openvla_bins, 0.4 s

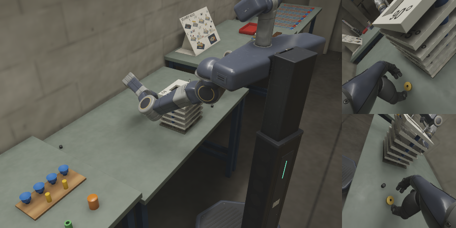R 259 -128 1891, 1 84 54, -90 25 -37, 43, tips 15 18 124, 23 76 125, 6 76 125, -10 40 66, -22 39 59. L -111 -32 1750, 1 84 54, -75 37 -55, 43, tips 15 -18 125, 23 -76 126, 6 -76 126, -10 -40 66, -21 -39 60. Base. Camera 983, -1 -84 -54

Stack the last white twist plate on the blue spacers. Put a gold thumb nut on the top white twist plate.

128 151 143 129 127 130 116 128 128 128 128 128 128 128 128 128 128 128 128 128 128 128 129 151 143 129 128 128 116 128 128 128 128 128 128 128 128 128 128 128 128 128 128 128 128 128 128
